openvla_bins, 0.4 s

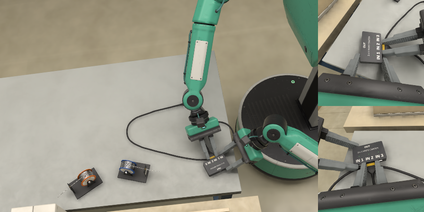R 183 169 1283, 32 93 16, -94 34 -8, 19. L 235 187 1266, -62 56 55, -29 -82 50, 51. Camera 1234, -11 -49 -87

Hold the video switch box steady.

127 127 129 128 128 128 3 129 130 128 128 126 127 92
